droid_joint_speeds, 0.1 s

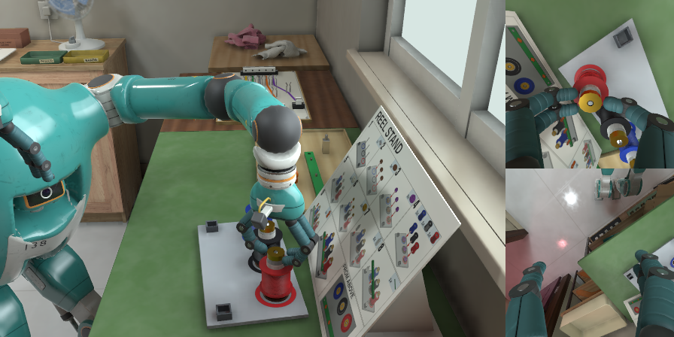R joints 163 85 -84 111 132 -111 -23, 379 -223 280, 0 0 -100, 0 100 0, 126, tips 0 -75 146, 12 74 147, -12 74 147. L joints 130 39 -75 55 -84 99 -128, 648 70 89, 0 0 -100, -99 -10 0, 32, tips 0 26 129, 12 -23 130, -12 -22 130. Torso joints 292. Base. Camera 1009 -551 628, -49 74 -46, 84 54 -2

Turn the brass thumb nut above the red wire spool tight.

[0.00, 0.00, 0.00, 0.00, 0.00, 0.00, 0.00, 0.00, 0.000, 0.000, 0.000, 0.000, 0.000, 0.000, 0.000, 0.000, 0.000, 0.01, -0.01, -0.03, -0.02, 0.02, -0.01, 1.98, 0.72, 0.000, 0.000, 0.000, 0.000, 0.000, 0.000, 0.000, 0.000, 0.000, 0.000, 0.000, 0.000, 0.00]
